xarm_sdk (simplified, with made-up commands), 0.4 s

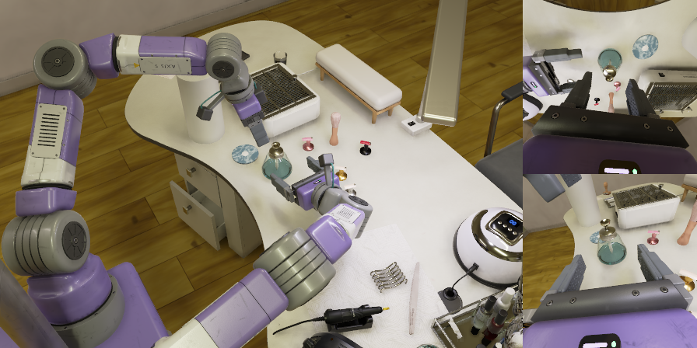R 564 192 69, 1 96 -28, 100 -1 1, 90. L 517 270 166, 25 -2 -97, 17 99 3, 60. Camera 121 -494 939, 32 61 -73, 86 -51 -5
right.set_servo_cartesian([564.4, 191.8, 68.9, 178.6, -74.0, 90.9])
right.set_gripper_position(817)
left.set_servo_cartesian([516.6, 270.0, 165.7, 178.5, 14.6, 169.9])
left.set_gripper_position(538)

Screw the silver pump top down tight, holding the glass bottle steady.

finish()
